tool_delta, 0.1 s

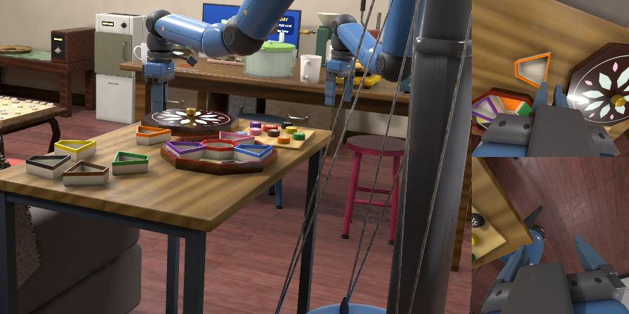R 337 393 2190, 0 100 0, 61 0 79, 94. L -188 389 1920, 1 100 0, 29 0 96, 16. Base. Camera 480, 1 26 97, 100 -5 0

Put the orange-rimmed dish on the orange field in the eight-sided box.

R500500500 L509489509500501499500 B500500500
